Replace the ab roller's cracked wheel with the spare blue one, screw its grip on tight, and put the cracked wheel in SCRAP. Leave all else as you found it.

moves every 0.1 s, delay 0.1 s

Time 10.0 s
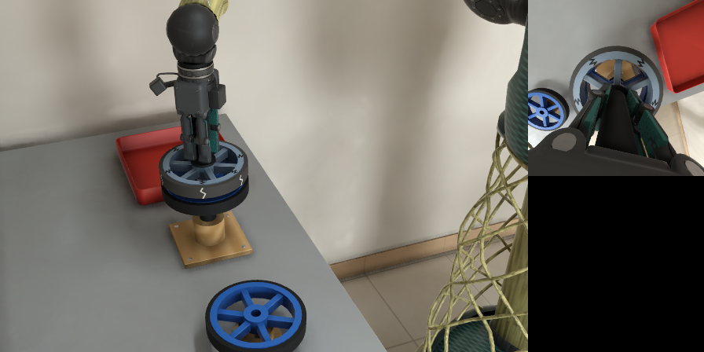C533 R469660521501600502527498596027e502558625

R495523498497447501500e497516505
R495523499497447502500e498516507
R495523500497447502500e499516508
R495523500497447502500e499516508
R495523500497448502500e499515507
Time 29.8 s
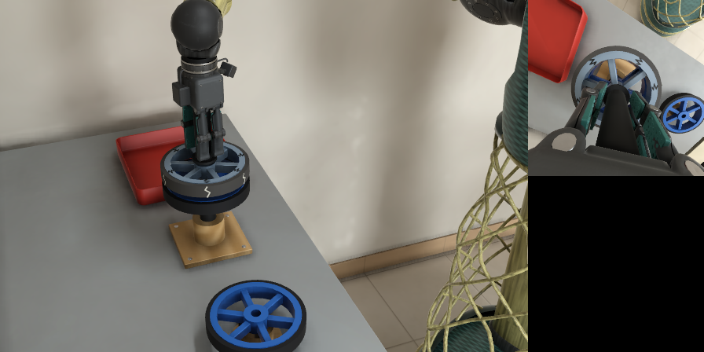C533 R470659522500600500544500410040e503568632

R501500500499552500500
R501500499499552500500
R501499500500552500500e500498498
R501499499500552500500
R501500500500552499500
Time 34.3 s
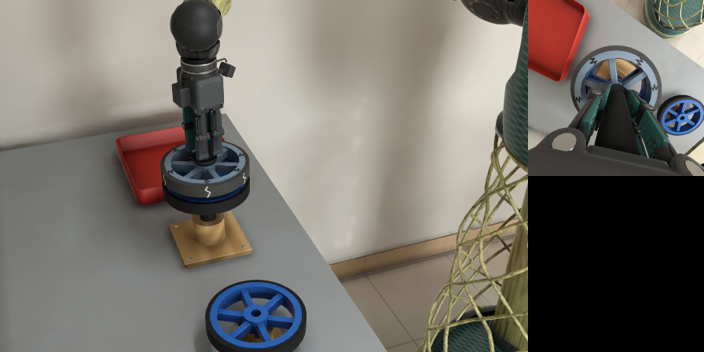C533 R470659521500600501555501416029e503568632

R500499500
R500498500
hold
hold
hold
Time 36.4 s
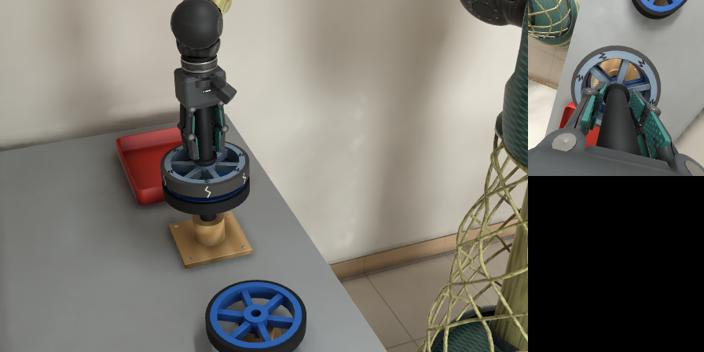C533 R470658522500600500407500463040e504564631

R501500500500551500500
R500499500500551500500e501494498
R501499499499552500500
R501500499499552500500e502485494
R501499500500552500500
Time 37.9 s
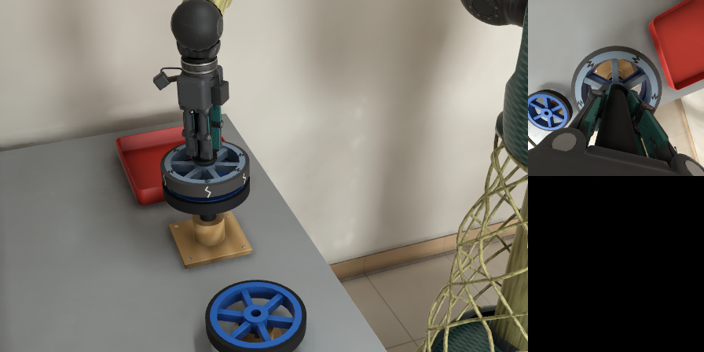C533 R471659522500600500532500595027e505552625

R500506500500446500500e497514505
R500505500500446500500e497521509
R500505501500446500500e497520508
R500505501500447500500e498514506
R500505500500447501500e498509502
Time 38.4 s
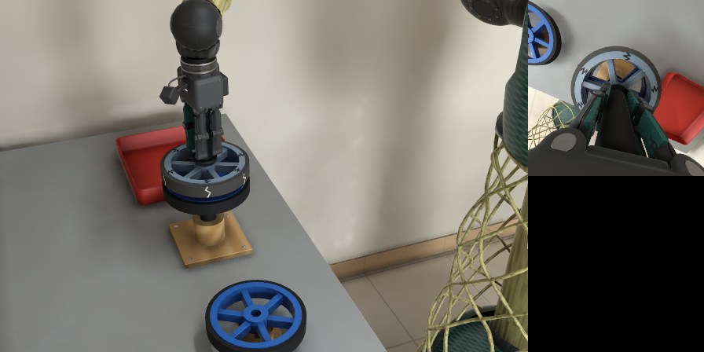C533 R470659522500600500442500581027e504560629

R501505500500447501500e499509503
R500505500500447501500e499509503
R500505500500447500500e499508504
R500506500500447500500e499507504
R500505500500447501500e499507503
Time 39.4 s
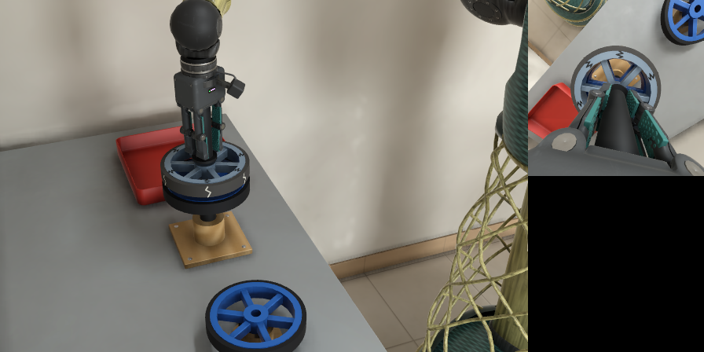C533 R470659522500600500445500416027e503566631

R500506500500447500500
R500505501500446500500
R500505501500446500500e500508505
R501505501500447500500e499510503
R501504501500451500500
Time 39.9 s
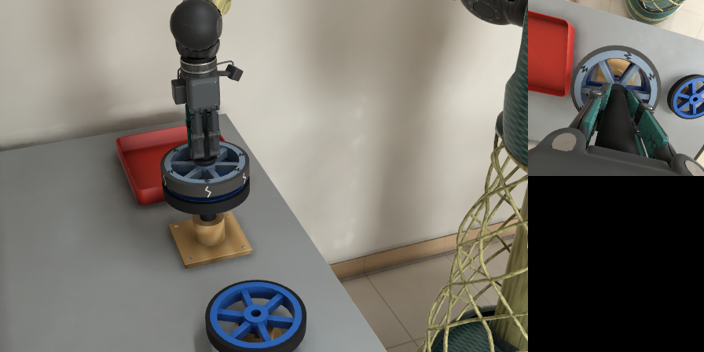C533 R470659521500600500538500408027e503568632

R500499500500468500500
R500493500500487500500
R500492500
hold
hold
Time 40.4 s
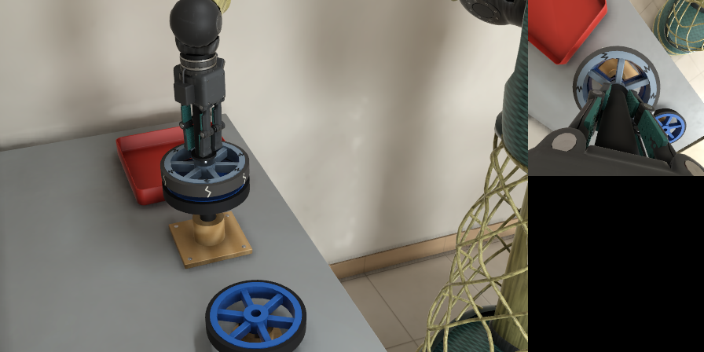C533 R470657522500600500576500435027e503569633

hold
R501496500
R501490500
R501482500500501500500
R501476499500502500500
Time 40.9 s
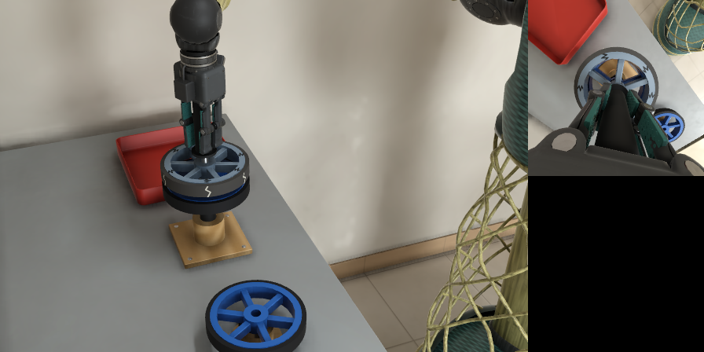C533 R470655522500600500576500435027e504568633

R500473497500502500500
R498472493500502500500
R494481484500503500500e496486484
R489491474500504500500e491482471
R483504463501504500500e486478457
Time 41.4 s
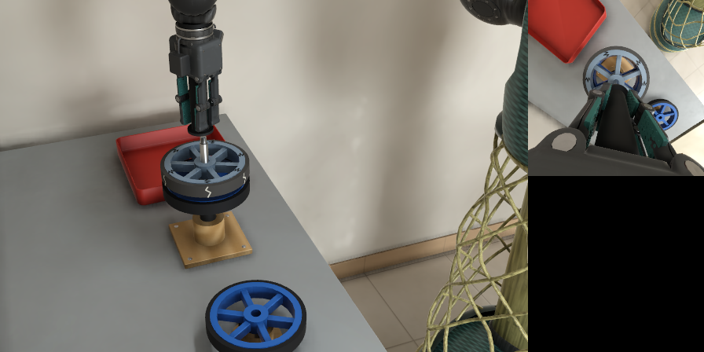C533 R469642519500600500573500432027e504563631

R480512454500505500500e483480447
R479516451499505501500e483487444
R478517451499505501500
R479519452499505501500
R481523455499505501500
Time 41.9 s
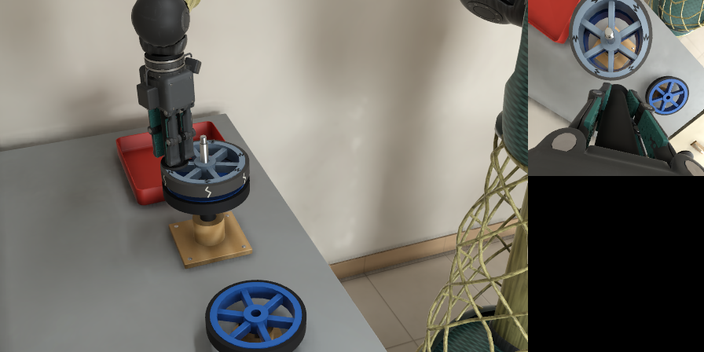C533 R458648496501600501567500425027e496554603

R485530464499505501500e489510457
R489537475499505501500e490516468
R493546486499505500500e491519476
R496553493499505500500e492521481
R499556496499504501500e492523484
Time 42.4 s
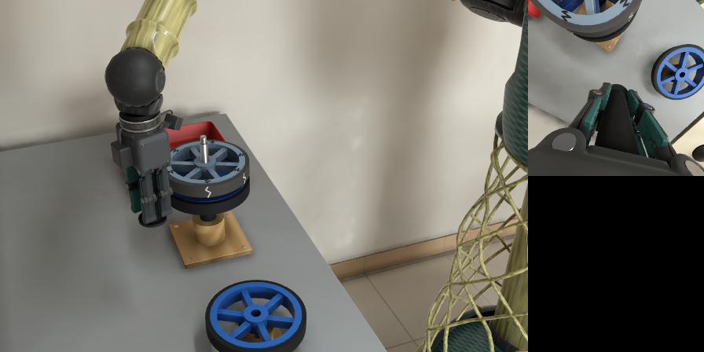C533 R451666479501600501559500420027e490559580

R499557498499504501500e492525482
R499555498500505501500e493526483
R499553499500505500500e494526483
R500547499499504500500e495523484
R500538499499502501500e497518489
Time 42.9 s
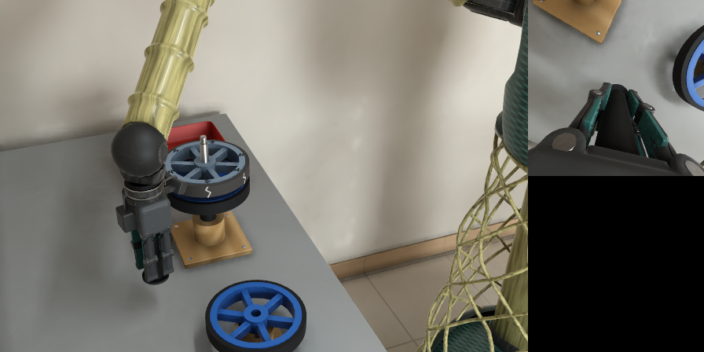C533 R450696477501600501552500415027e486572570

R501526500
R501517501500501501500
R500509500
R500505500500500500500
hold
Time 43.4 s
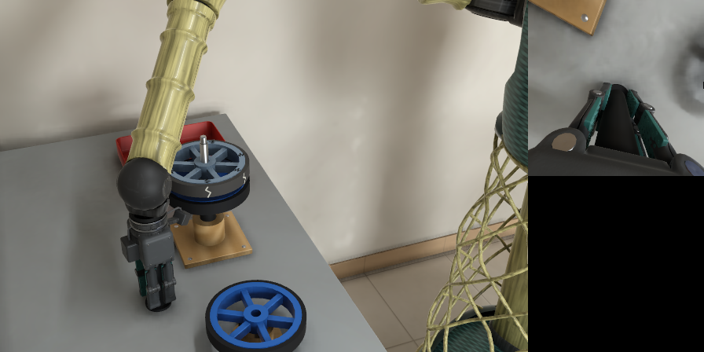C533 R449709476500600500550500413027e485579565

hold
R500500500500500500500
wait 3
R501499500
hold
hold
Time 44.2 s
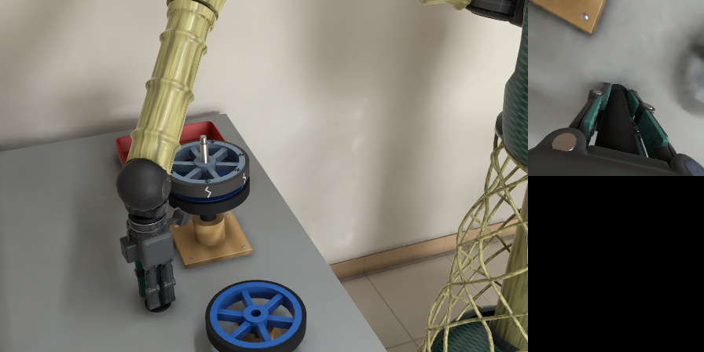C533 R449709476500600500550500413027e485579565

hold
R500499499500500500519
hold
hold
R501500500
R501499500
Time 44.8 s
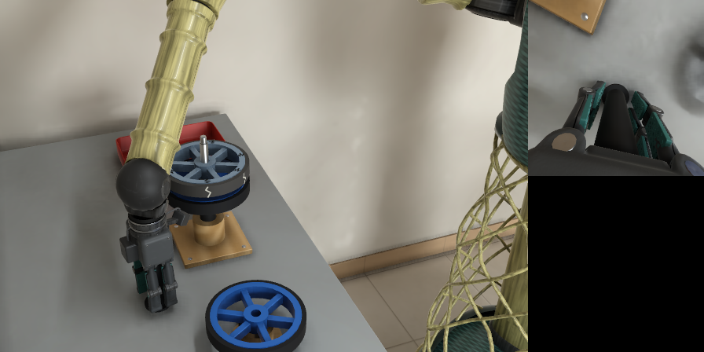C533 R449709476500600500550500413046e485579565

R501494501500502500500
R501486501500505500500
R501472500500510500500
R500459500500514500500
R501450500500517500500e506472514
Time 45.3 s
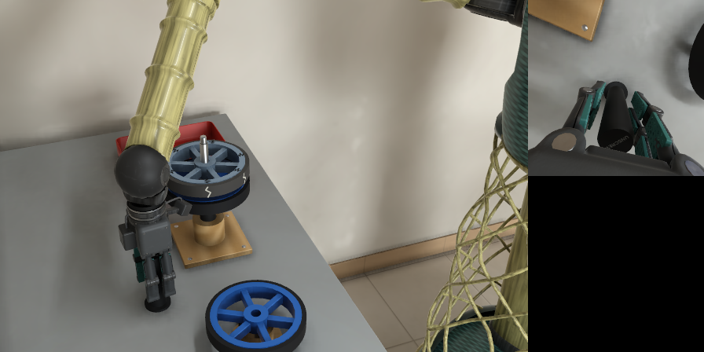C533 R449701477500600500541500409046e486575567

R501447500500520500500e507472515
R501451501500524501500e508471512
R502458502500528502500e509471508
R503467503500533503500e509472505
R504472504500538504500e510472502
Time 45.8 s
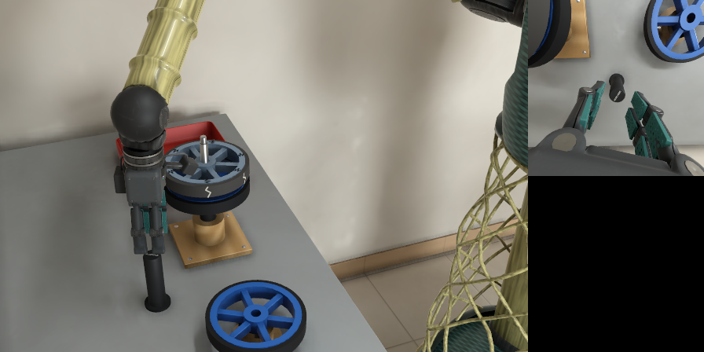C533 R450676477497600499497499400046e490559574

R504477505499540505500e511472500
R504479505498540505500e512472500
R504479505497540505500e512472499
R504479505496540506500e513472498
R505479505495541506500e514472498
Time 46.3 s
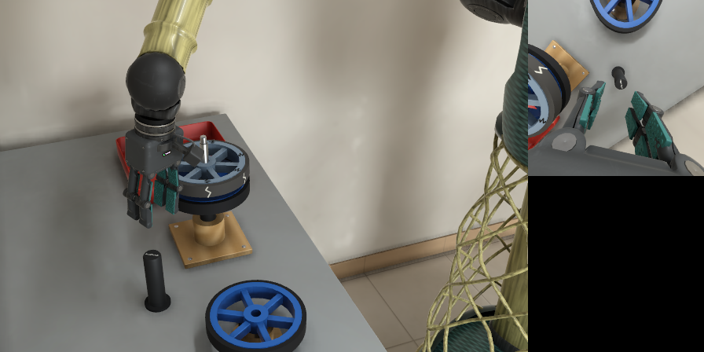C533 R452664480488599501430492429046e496544574

R505479506495540506500e516471496
R505481506494540506500e517470494
R506484507492540506497e518471493
R507489509491539507500e519471492
R508493512491537508500e520471488
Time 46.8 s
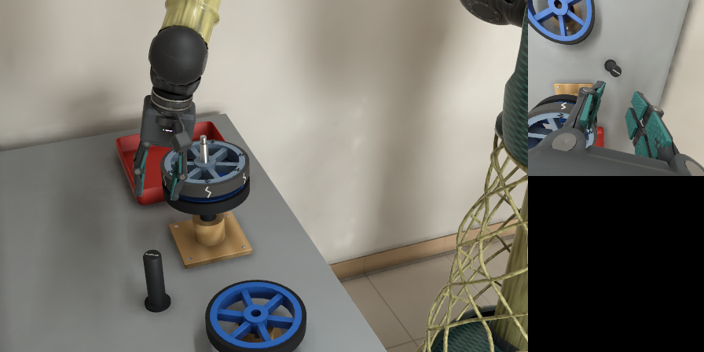C533 R454654484477597501403477497046e504528573

R510497513491536509496e522471484
R511499514490535510495e523472480
R511501514489533510500e523474479
R510501513488531509500e522477478
R509501513488530508500e520480478
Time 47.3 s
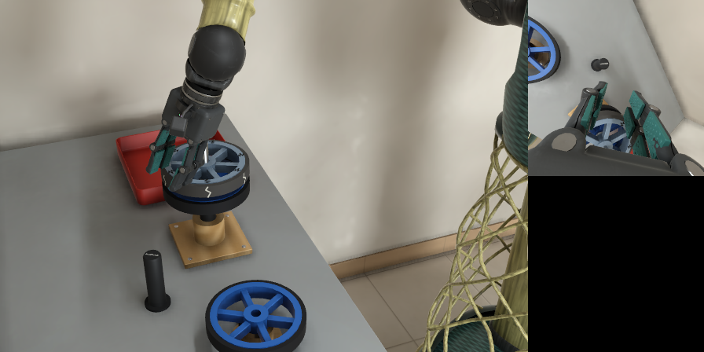C533 R459653491461592503427467560040e516513564

R509501513487529508500e518484480
R509501513486529509497e509492495
R510500513485529509500e491507523
R509500514484529509500e484512532
R508502514484527509500e488511524
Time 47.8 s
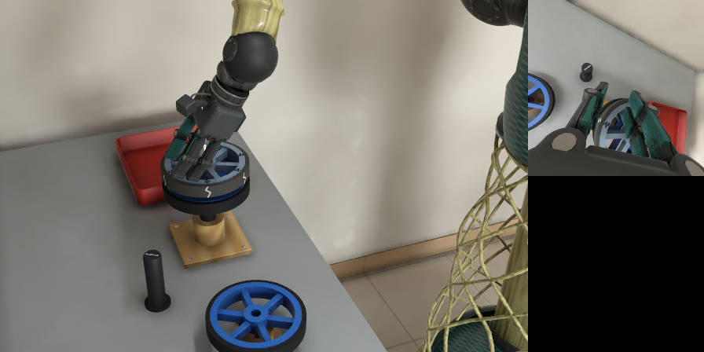C533 R464653498448585504475480595037e521507561

R508501511485524509500
R507500506489518507500
R505499504493511504497
R502500503496505501500
hold
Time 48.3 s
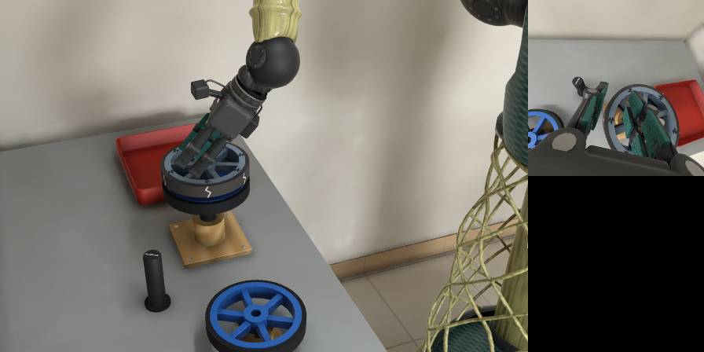C533 R467654503440580506508499600035e517512570

hold
hold
hold
hold
hold
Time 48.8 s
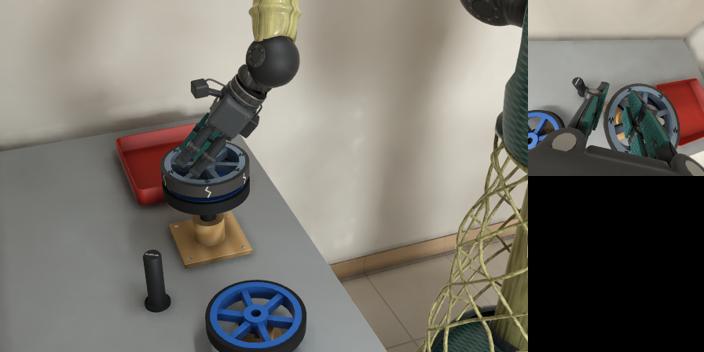C533 R467654503440580505509500600034e517512571

hold
R501503500
R501508500501499501500
R501514499501498501500
R501517499501497500500
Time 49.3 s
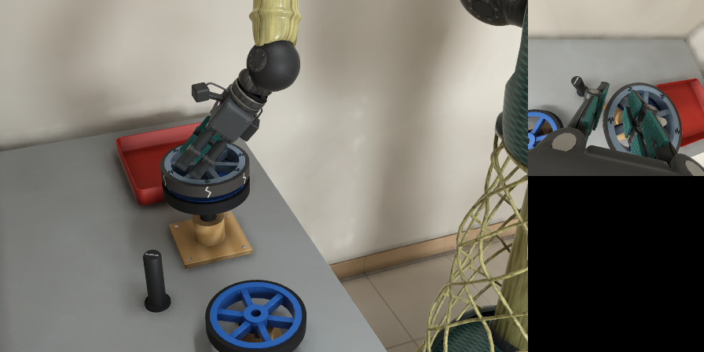C533 R467656503439579505508499600034e516513570

R501517499
R500515500
R500512500
R501508500
R501503500
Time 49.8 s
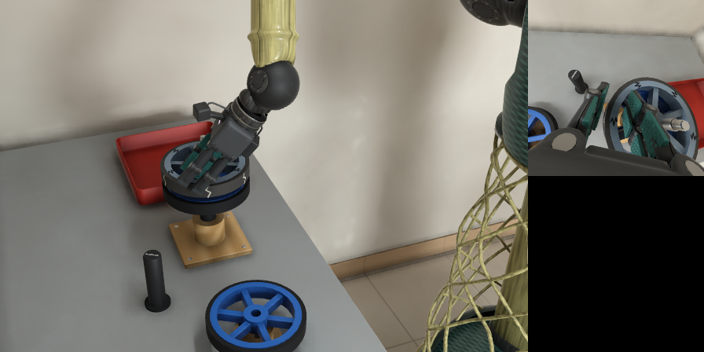C533 R467665503439579505506499600034e512518566

hold
R501500500500500500474
hold
hold
R500499500
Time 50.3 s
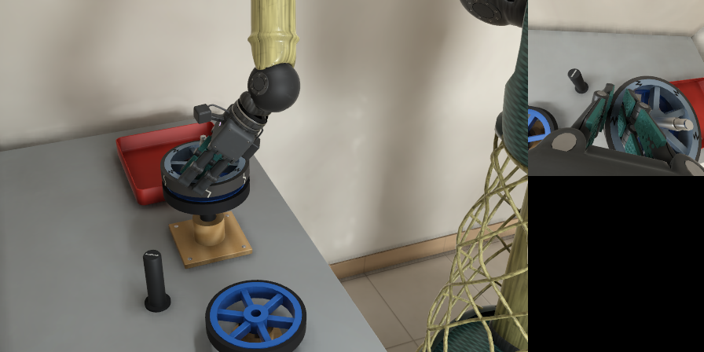C533 R468665503439579505506499600018e511519566

R500498500
R501492500
R501484499
R501472499
R501461500
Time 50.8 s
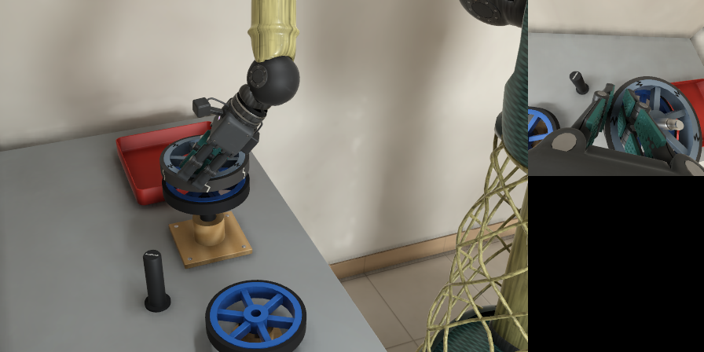C533 R467661503439579504506499600018e513517568

R501457500
R501458500e523476516
R500469500
R499480500
R500490500
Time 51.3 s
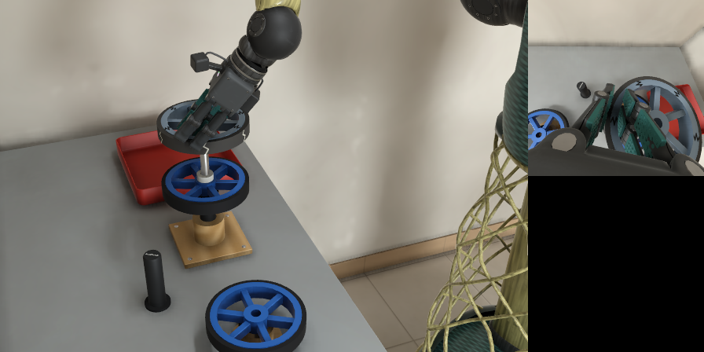C533 R468641503440580504506499600018e524505575

R500496499
hold
hold
hold
hold
R499499505
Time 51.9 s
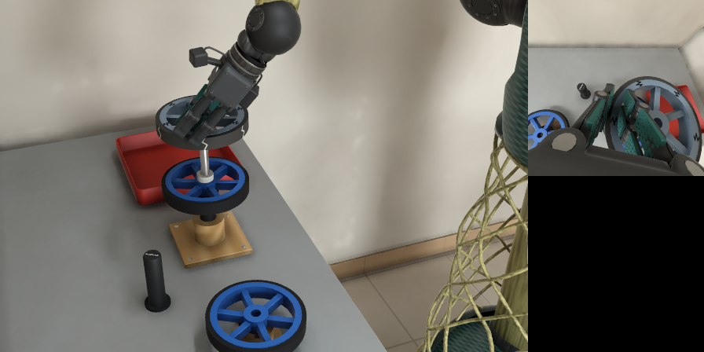C533 R467640503439579504506499600018e525503576

R496499513501502500500
R490498524500503500500
R485498534500504500500
R482498544501506500500e502503534
R480499549501507500500e503504535
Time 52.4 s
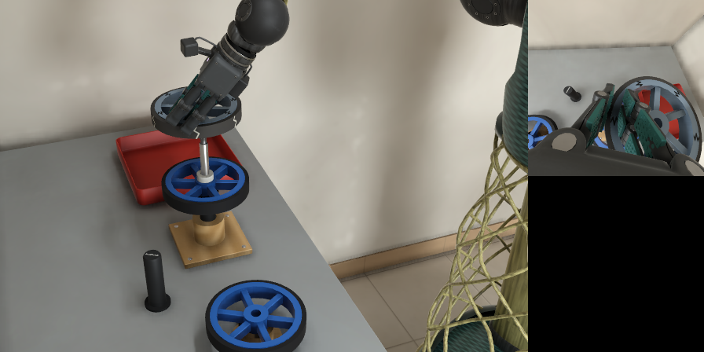C533 R462640515440580507511499599018e526504584

R479503550501507500500e502505532
R479508548501507500500e499507527
R481518544501506500500e493512521
R482526542501506500500e489516518
R483532541501506500500e485521516
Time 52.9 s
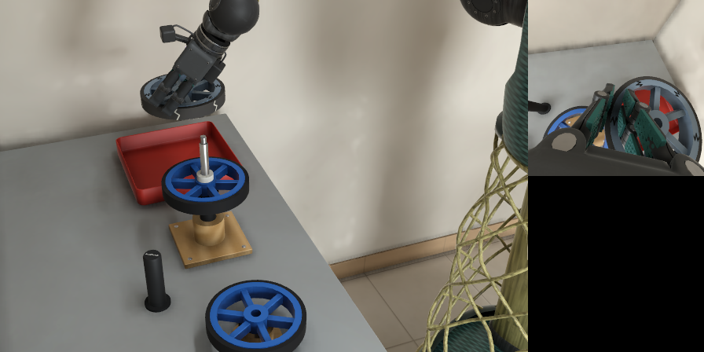C533 R451646541442580514522499598018e525508601

R483535540501506500500e483524515
R484536540501506500500e483526515
R485537538501505500500e483527515
R486537534500505501500e483529514
R488538530500505501500
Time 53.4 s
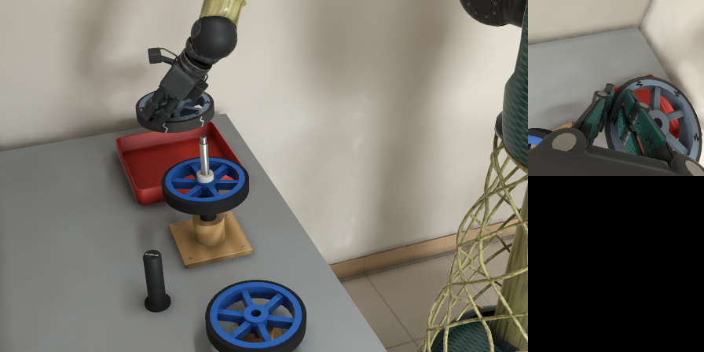C533 R442665562443580520532499595018e517522610

R491540523501504500500
R494542517501504500500
R496539511501503501500
R497533508500502501500
R500523505500502500500
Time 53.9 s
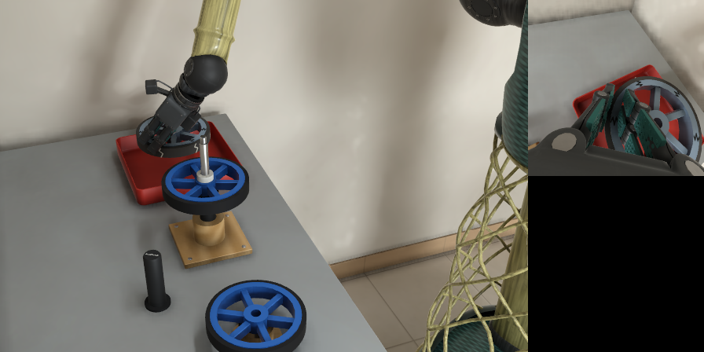C533 R438687573444579525539499592018e506539615

R501513502
R501505500
hold
hold
hold
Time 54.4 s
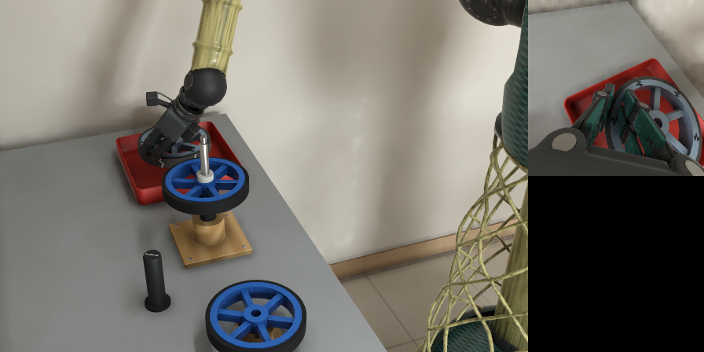C533 R437693574444579525540499592018e503546616

R500504500
R500511500
R501520499
R501525499
R501523500
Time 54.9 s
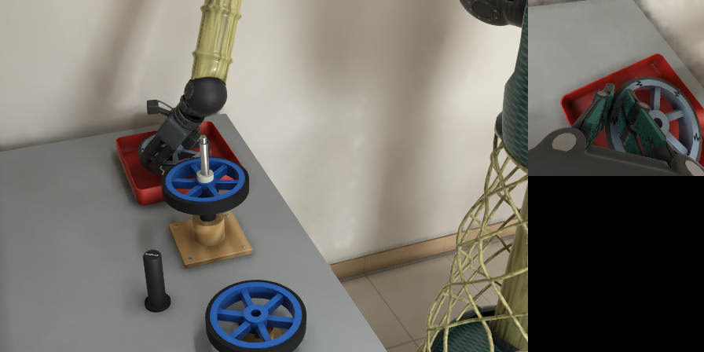C533 R437699574445579525540499592018e501550615

R501517500
R501510499
R501504499
R501500499
R501500500500500500517
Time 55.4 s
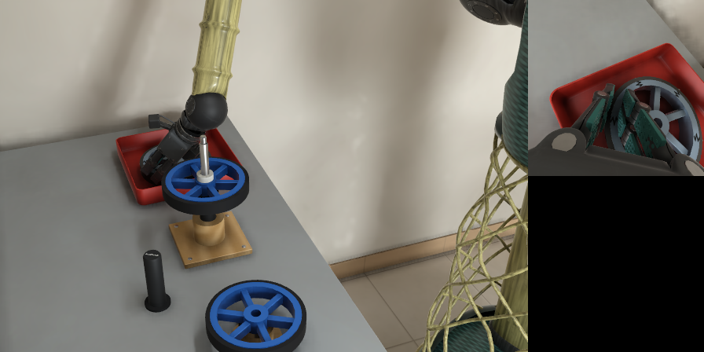C533 R437706574444579525540499592018e498558615

hold
hold
hold
R501499499
hold
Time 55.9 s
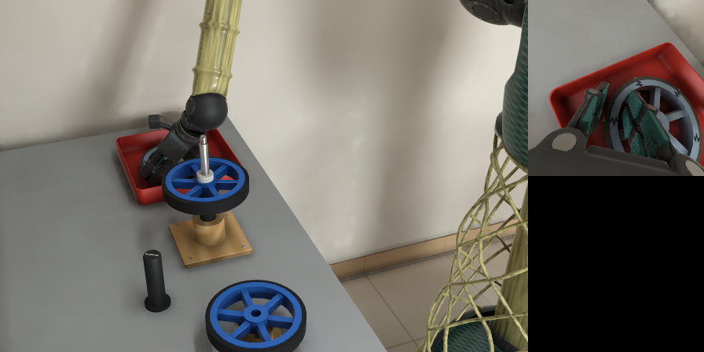C533 R437706574444579525540499592035e498558615

hold
R500495500
R500488500
R501478499
R502470499
R504462495500499499500
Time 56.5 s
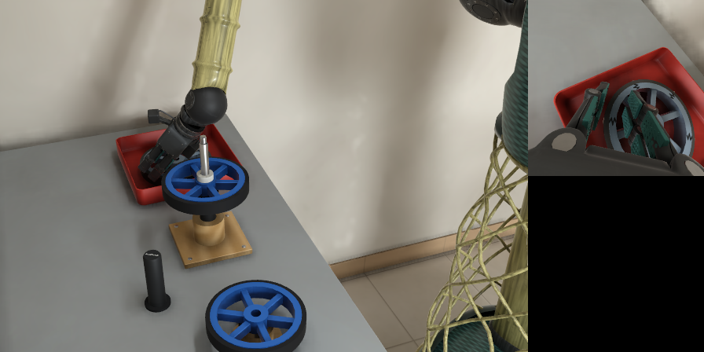C533 R437702574444579525540499592035e500554616

R506458491500498499500
R511457484500496498500
R514458478500494498500
R518459472500492497500
R520460470501491497500
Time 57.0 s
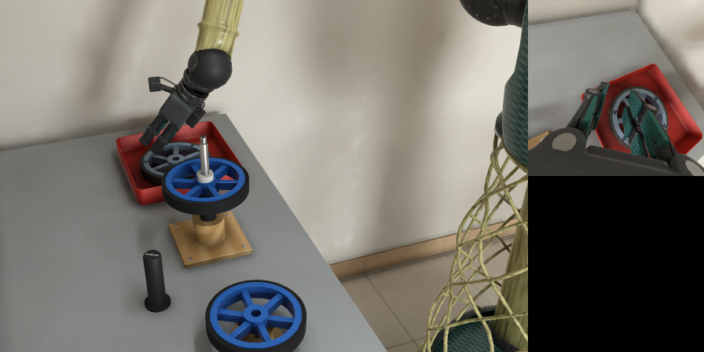C533 R441680567445581521534499594035e509535614

R521459468500491497500
R521459467500491497500
R521460467500491497500
R521461467500491497500
R521462467499490497500
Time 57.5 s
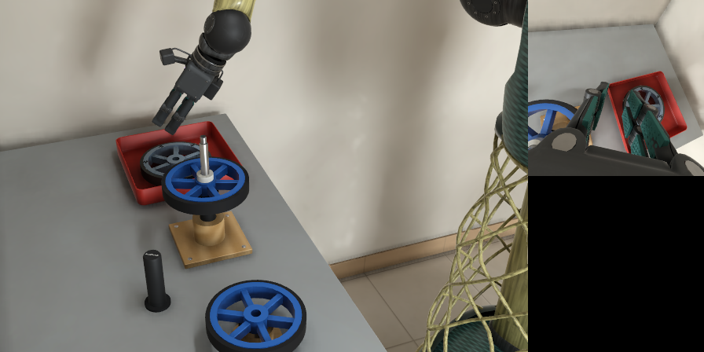C533 R452659551446584512518497598035e521515607

R521464465499489498500
R520471462499487498500
R520480457499486498500e510487490
R519489453499484498500e501495489
R519497450499482498500e495500487
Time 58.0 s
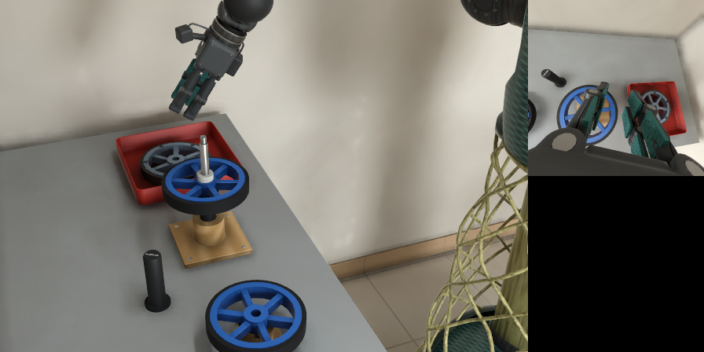C533 R463642531448586499496498600035e532502601

R519501449498481499500e492503484
R520504449498482500500e489505483
R521509450498484500500
R522515453497485500500
R523521455497487501500
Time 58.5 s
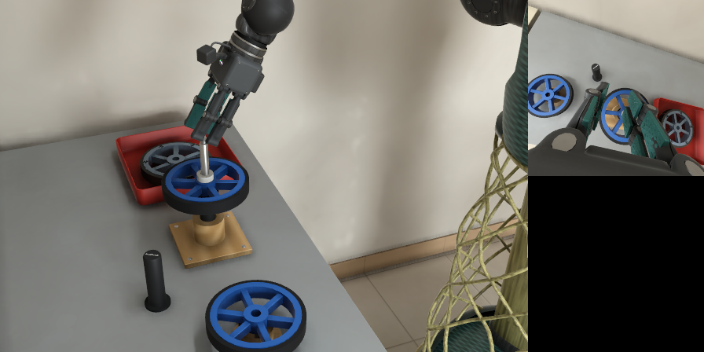C533 R474642504452586482465500594035e527503590

R523525457498489501500
R523527457498490501500
R524528457498490502500
R525528457498490502500
R524528457497491502500e476530466
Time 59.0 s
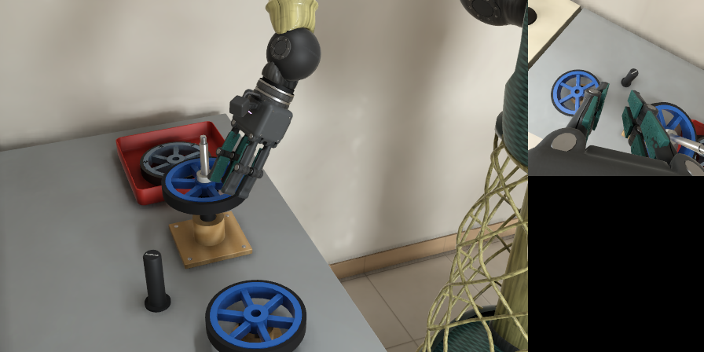C533 R486655481455584470446501584035e514515576

R523528458497491502500
R524528458498490502500
R524528458498490502500
R524528457497491503500e486532459
R522528460497492503500
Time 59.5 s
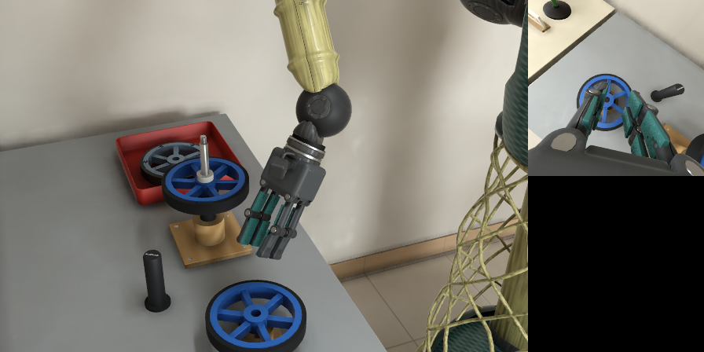C533 R499670458458582461432501574035e504530555

R521528464497492502500
R516526472498493502500
R511523480498495502500
R506517489
R502510496
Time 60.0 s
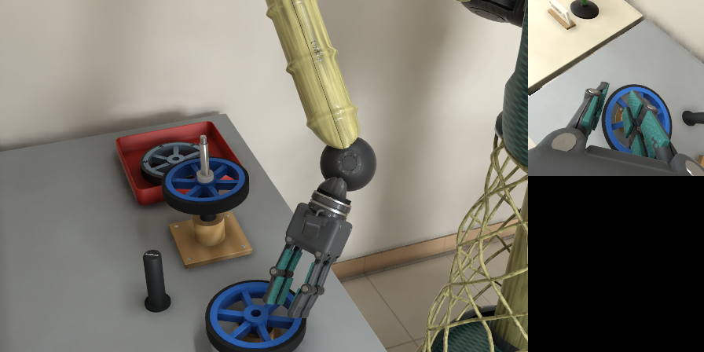C533 R508684441460579453424500565035e499546537

R500504499
hold
hold
hold
hold
hold
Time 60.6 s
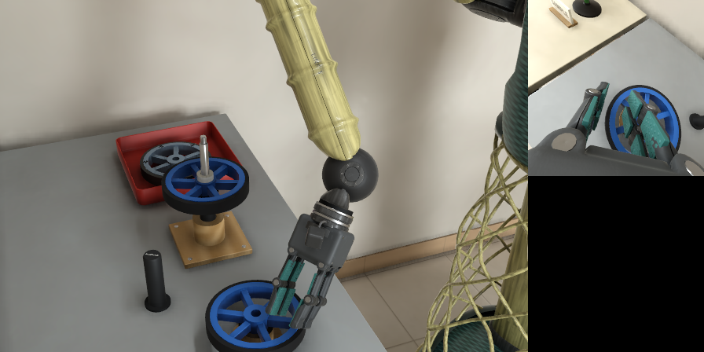C533 R508687440460578452423500564035e498549536

hold
R500501501
hold
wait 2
R499503499e502499495
R499507499501501500500e501503493
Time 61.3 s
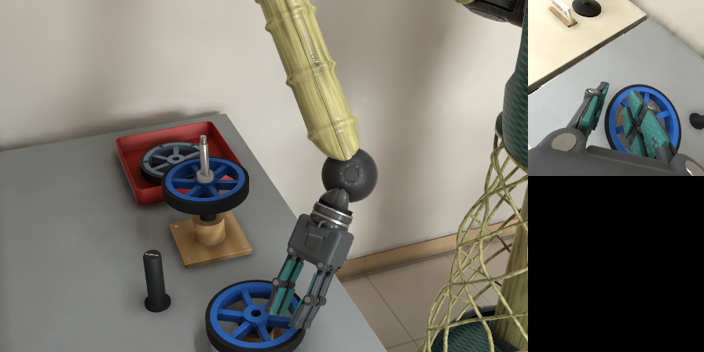C533 R508687441460578452423500564035e498549537

R498513499e499508492
R498517499501502500500e497514491
R499518500e496516493
R500517500e496517494
R500512500e497511497
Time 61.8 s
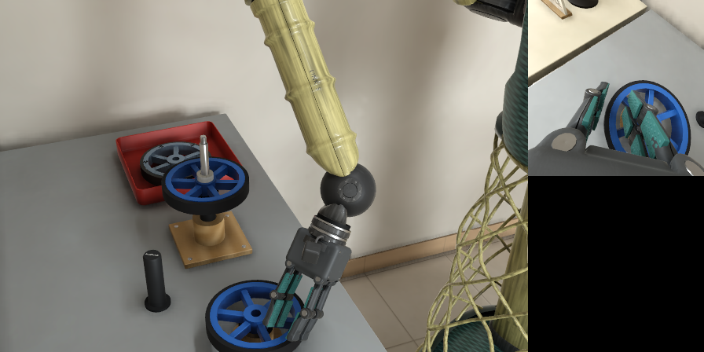C533 R507694440459579454425499566035e497554532

R500507500
R500503500
hold
hold
R501500500500500500473
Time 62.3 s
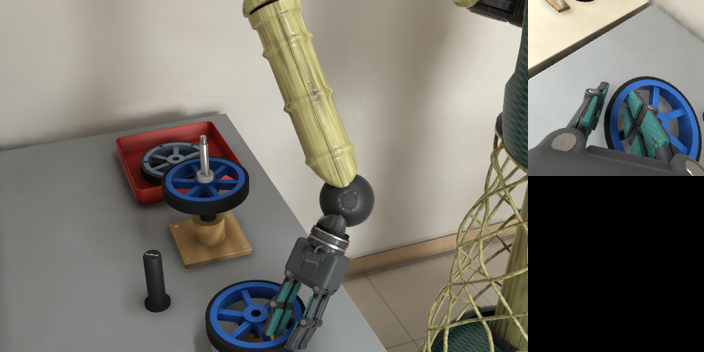C533 R507698440459579454425499566035e496558531

hold
hold
hold
R500497500
R500493500
